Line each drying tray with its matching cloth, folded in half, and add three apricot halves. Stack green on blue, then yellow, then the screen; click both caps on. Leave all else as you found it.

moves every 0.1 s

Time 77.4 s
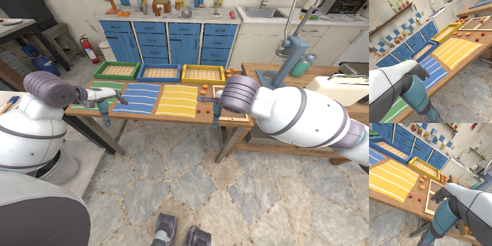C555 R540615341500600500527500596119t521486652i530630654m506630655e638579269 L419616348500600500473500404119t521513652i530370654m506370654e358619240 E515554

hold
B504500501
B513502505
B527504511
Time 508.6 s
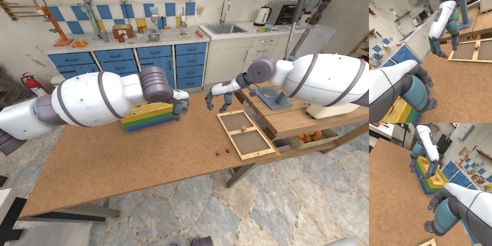C551 R545613365500600501408500539034t521530653i530585655m506585654e658549287 L499611353500600500454500411034t521469653i530415654m506415655e376566294 E488550

R533508494499489499500 L535512476500510500500
R534509494499489499500 L535514475500510500500
R533509493499489499500 L535514476500511499500
R533509493500489500500 L536513476499511499500e521509512
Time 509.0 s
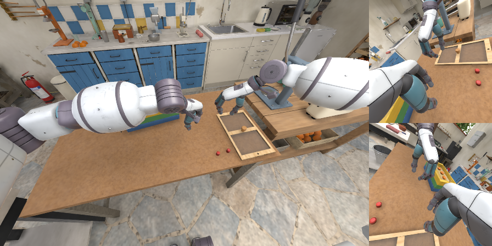C551 R558617363500600500403500524034t521530653i530585655m506585654e662549279 L513616343500600501441500419034t521469653i530415654m506415655e384571298 E488550

R533509493500489500500 L536513475499510500500e522508513
R534508494500489499500 L536513475500510500500e524508513
R534509494499489499500 L535514475500510500500
R533508494499489499500 L535513476500510500500
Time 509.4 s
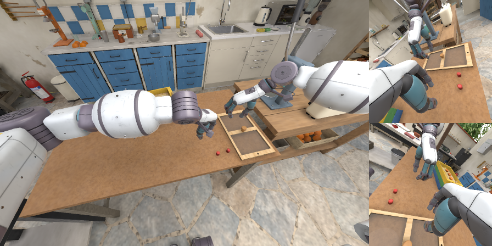C551 R572620360500600501400500509034t521530653i530585655m506585654e665548273 L527622333499600500430500428034t521469653i530415654m506415655e394575303 E488550

R531509493499489500500 L534513476500510499500
R528510494500490500500 L530514479500509499500
R523511495500492499500 L525516482499507500500
R517512497500494499500 L518516487500505500500e515508504
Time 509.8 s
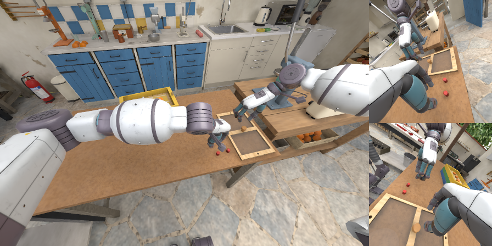C551 R583624357500600501400500495034t521530653i530585655m506585654e667547270 L539628325499600500422500437034t521469653i530415654m506415655e403580306 E488550

R512512498499496499500 L514517490500504499500
R510512498499497500500 L509517493500503499500
R507511498 L508515493
R505508498500499500500 L506510495500502500500
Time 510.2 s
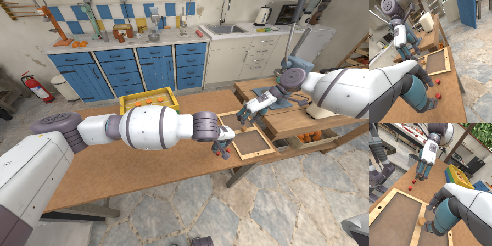C551 R587629356500600500400500491034t521530653i530585655m506585654e667548269 L544634321500600500420500441034t521469653i530415654m506415655e407584306 E488550

R503505499500499499500 L504506497
hold
L500501500
hold
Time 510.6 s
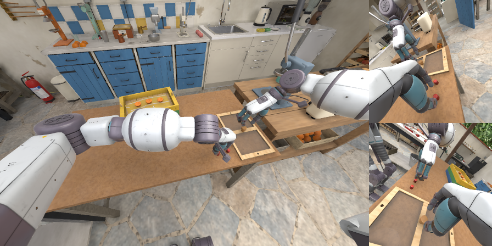C551 R588630356501600500401501490034t521530653i530585655m506585654e667548269 L545636320500600500419500442034t521469653i530415654m506415655e408585306 E488550

hold
hold
R500501500t500497500i500503500m500503500 L500501499
R500502500t500495500i500505500m500505500 L500502499
R499505500500499500500 L501504499
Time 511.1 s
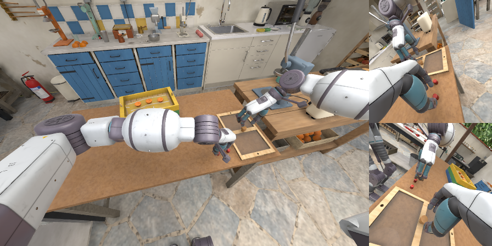C551 R588631356501600500401501490041t521527653i530588655m506589654e667548270 L545636320500600500419500442034t521469653i530415654m506415655e408585306 E488550

R498508499500498501500 L502506498
R497510499500497501500i500501500 L503507497
R497510499501497500500 L502507498
R497510500 L502507498
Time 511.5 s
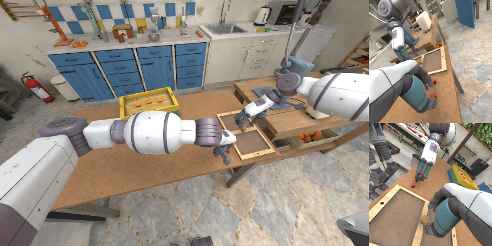C551 R587634356500600500401500486044t521526653i530590655m506590654e666549271 L546639319500600500419500442034t521469653i530415654m506415655e409587306 E488550

R498510499500499500500 L501508498
R500509500 L501508499
R500509500 L500508500
R500509500 L500509500e499502499
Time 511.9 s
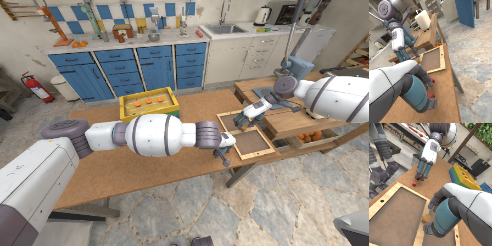C551 R587638356500600500401500485044t521526653i530590655m506590654e666550272 L546642319500600500419500442034t521469653i530415654m506415655e409589305 E488550

R500509500 L500509500
R500509500 L500508500
R500509500e499499503 L500508500
R500506500 L500506500
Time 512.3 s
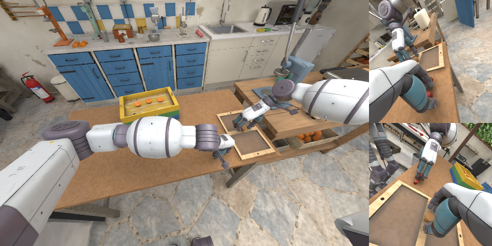C551 R587642356500600500401500485044t521526653i530590655m506590654e665551273 L546645319500600500419500442034t521469653i530415654m506415655e409590304 E488550

R500503501 L500503500
hold
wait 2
Rt500503500i500498500m500499500 Lt500498500i500501500m500502500
Rt500506500i500495500m500496500 Lt500495500i500504500m500505500
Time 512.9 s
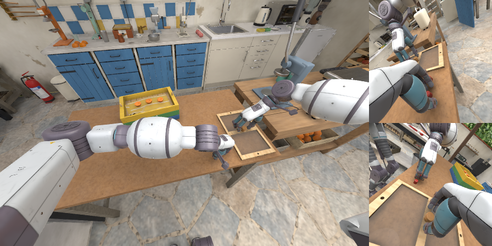C551 R587642356500600500401500485043t521526653i530590655m506590654e665551273 L546646319500600500419500442033t521469653i530415654m506415655e409591304 E488550

Lt500495500m500505500
Rt500505500i500495500m500496500 Lt500495500i500504500m500506500
Rt500505500i500495500m500496500 Lt500496500i500504500m500506500
Rt501500500i500495500m500496500 Lt500496500i500504500m500506500
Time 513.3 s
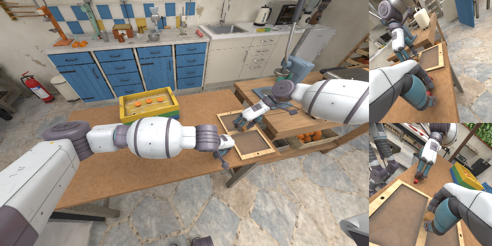C551 R587642356500600500401500485031t521533654i530583655m506584654e665551273 L546646319500600500419500442021t522462653i530420654m506422655e409591304 E488550

Rt500499500i500495500m500496500 Lt500496500i500504500m500506500
Ri500495500m500496500 Lt500496500i500504500m500506500
Ri500495500m500496500 Lt500495500i500504500m500506500
Ri500495500m500496500 Lt499500500i500505500m500500499
